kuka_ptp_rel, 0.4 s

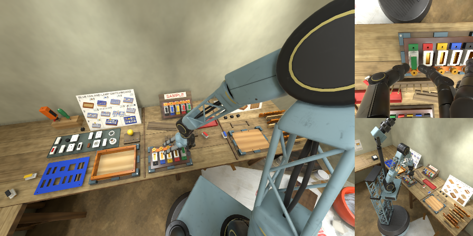R joints -35 25 28 133 -25 26 -48, 291 404 122, -1 1 -100, -66 75 2, 20, tips 0 -23 176, 30 124 158, 0 20 178, -30 124 157. Torso joints 539. Base. Head 35 52. Camera 1 253 863, 50 35 -79, 58 -82 0

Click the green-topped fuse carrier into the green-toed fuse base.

PTP_REL {A1 -2.23, A2 0.22, A3 -1.71, A4 -0.04, A5 -1.61, A6 -0.20, A7 2.13}
GRIP(7.0)
SET_thumb({thumb_x 0.0, thumb_y 6.4, thumb_z 0.4})
SET_middle({middle_x 0.0, middle_y -6.4, middle_z 0.6})
